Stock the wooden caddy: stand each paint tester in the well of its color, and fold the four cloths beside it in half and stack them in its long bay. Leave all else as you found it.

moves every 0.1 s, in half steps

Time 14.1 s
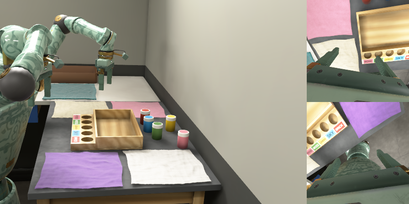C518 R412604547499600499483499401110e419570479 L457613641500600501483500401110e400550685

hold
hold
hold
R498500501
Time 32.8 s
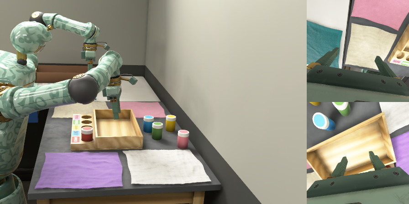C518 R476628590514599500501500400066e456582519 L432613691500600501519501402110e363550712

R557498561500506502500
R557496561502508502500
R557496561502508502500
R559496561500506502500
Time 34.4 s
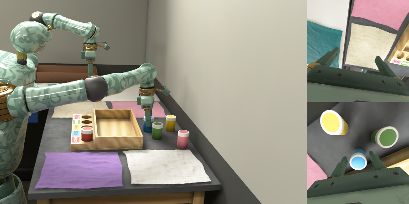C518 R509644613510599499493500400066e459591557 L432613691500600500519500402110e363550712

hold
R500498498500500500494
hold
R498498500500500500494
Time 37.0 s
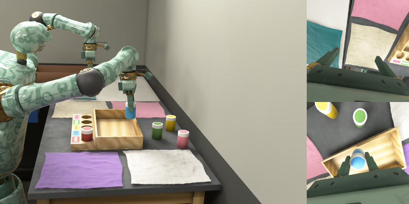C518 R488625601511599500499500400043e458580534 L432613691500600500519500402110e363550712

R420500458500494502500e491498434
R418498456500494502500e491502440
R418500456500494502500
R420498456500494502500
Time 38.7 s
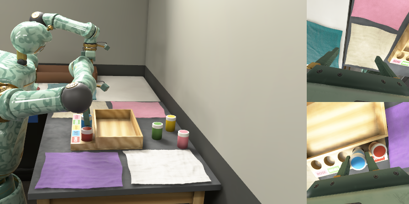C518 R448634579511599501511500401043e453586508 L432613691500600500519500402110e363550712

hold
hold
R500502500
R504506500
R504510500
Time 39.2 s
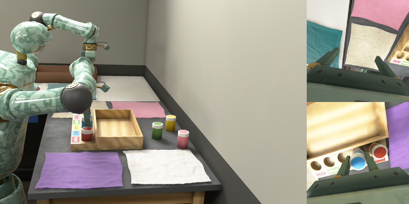C518 R449635579511599501511500401043e453586508 L432613691500600500519500402110e363550712

R500510500
R498512498
R498514498
R498516500
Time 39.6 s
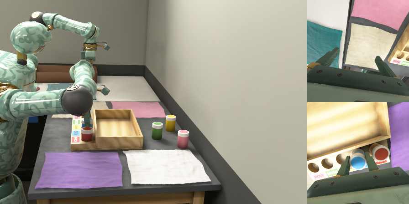C518 R449638579511599501511500401043e454588507 L432613691500600500519500402110e363550712

R500516500
R500514500
R498512500
R498508500
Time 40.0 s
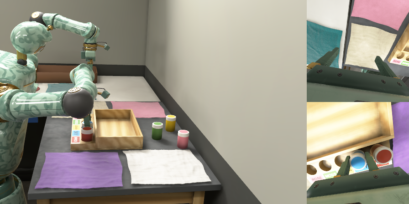C518 R449641579511599501511500401043e454590507 L432613691500600500519500402110e363550712

R498504500
hold
hold
R500502500500500500510
R500502500500500500505
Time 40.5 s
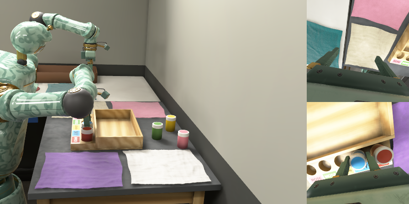C518 R449641579511599501511500401047e454590508 L432613691500600500519500402110e363550712

hold
hold
R498494500
R498486498
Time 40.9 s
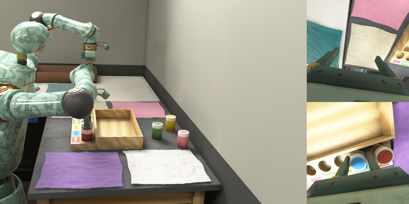C518 R449641579511599501511500401048e454590508 L432613691500600500519500402110e363550712

R498476500
R498466500
R498456500
R500450500
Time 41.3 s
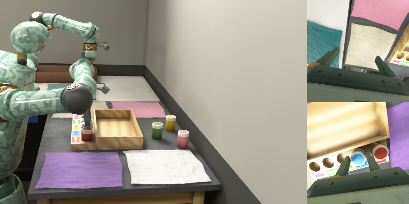C518 R449634579511599501511500401048e453586508 L432613691500600500519500402110e363550712

R498458500
R498478500
hold
hold
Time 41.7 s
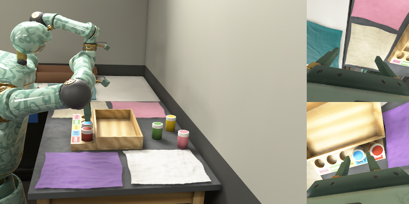C518 R449629579511599501511500401048e452583508 L432613691500600500519500402110e363550712

hold
hold
R508500504500500498518
R520500509
R531500515500502496500
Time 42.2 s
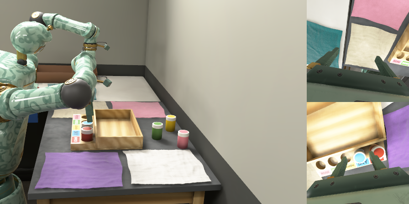C518 R452629581512599501510500401066e453583508 L432613691500600500519500402110e363550712

R539498522500502492500
R551498528500500490500
R561498533503500488500
R568500537503500488500e512504533
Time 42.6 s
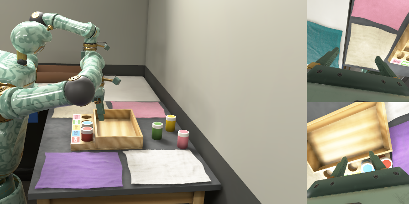C518 R463629587518598502510500400066e454582513 L432613691500600500519501402110e363550712

R574500541501500486500e514504541
R578500544501500486500
R578498544503500484500
R578498542503500484500
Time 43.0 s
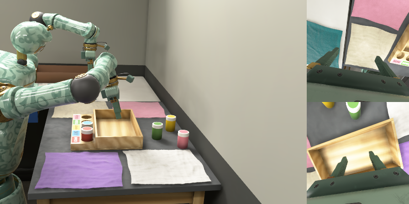C518 R479630596528596503510500400066e457582522 L432613691500600500519501402110e363550712

R578498542501502484500
R578498544501502486500
R578498544503500486500
R578498542503500484500
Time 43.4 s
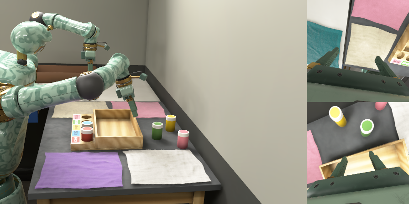C518 R494630604535594503509500400066e459582532 L432613691500600500519501402110e363550712

R578498542503500484500
R578498544503500484500
R578496542501500486500
R578498538501500488500
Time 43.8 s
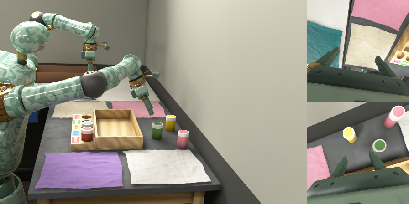C518 R513630614545589503508499400066e459584544 L432613691500600500519501402110e363550712

R579500534502500490500
R577508524502500492500
R573518517
R558534509
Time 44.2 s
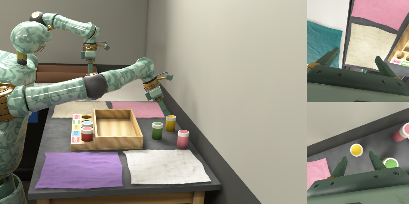C518 R528633619548588504508500400066e458589558 L432613691500600500519501402110e363550712

R542544504
R528542501
R520536503
R514526503
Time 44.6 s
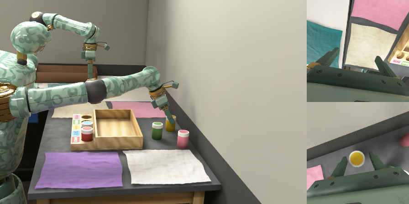C518 R534642619548588504508500400066e457596565 L432613691500600500519500402110e363550712

R508518502
R504508500
hold
hold
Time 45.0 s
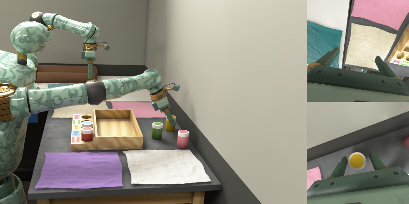C518 R535643620548588504508501400066e456598567 L432613691500600500519500402110e363550712

R498498498500500500494
hold
R500498500500500500494
hold
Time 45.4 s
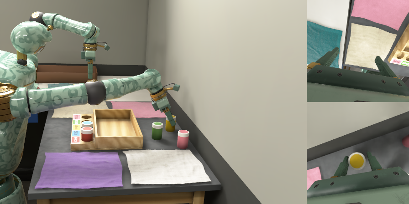C518 R535643619548588504508500400054e456598567 L432613691500600500519500402110e363550712

R498498500500500500494
hold
R498498498500500500494
hold
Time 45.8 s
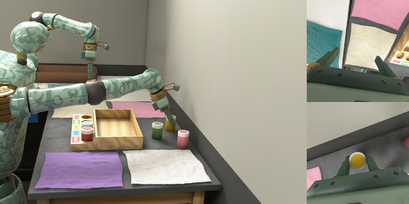C518 R535643620548588504508501400043e457598567 L432613691500600500519500402110e363550712

R500498500500500500494
hold
hold
hold
R498488500
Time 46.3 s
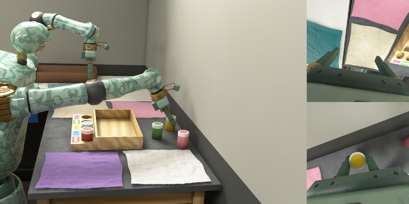C518 R535643620548588504508500400043e456598567 L432613691500600500519500402110e363550712

R496474500
R490458498
R484450497
R470440495e506468466
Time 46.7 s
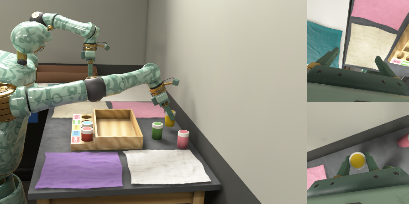C518 R533636619548588504508500400043e456593565 L432613691500600500519500402110e363550712

R454438490
R439448485
R425466480
R415484478
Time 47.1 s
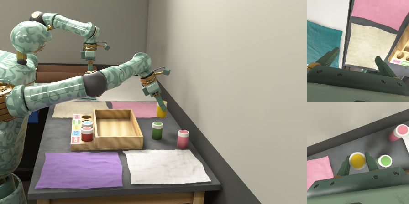C518 R522626617549587504508500400043e458586552 L432613691500600500519500402110e363550712

R409494474500502502500
R407498474
R407500474
R407500474
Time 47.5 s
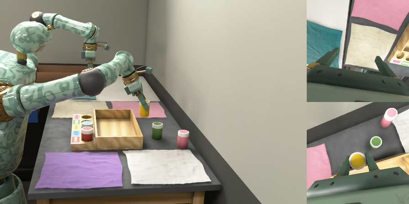C518 R503625611549587504508500400043e458581539 L432613691500600500519500402110e363550712

R407500474500502502500e496490462
R407498476
R407500476
R405498474
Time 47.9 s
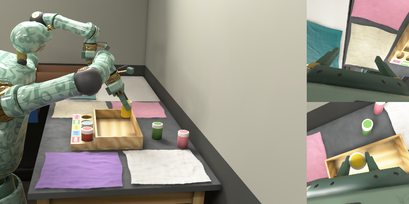C518 R486625606549587504507500400043e457578531 L432613691500600500519500402110e363550712

R405498474
R407498476500502502500
R407500476e494488496
R407500476e496492500
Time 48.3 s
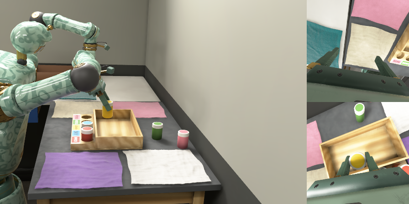C518 R465625600549587503506500400043e455575528 L432613691500600500519500402110e363550712

R407500474
R419506478
R437514483498502500500
R462528490
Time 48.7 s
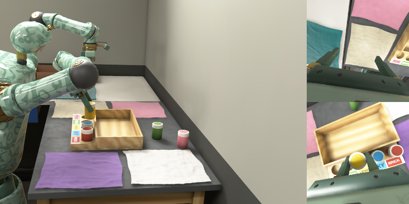C518 R449626595549587502505500400043e455573530 L432613691500600500519500402110e363550712

R482536497
R494534498
R498522498
R498510500
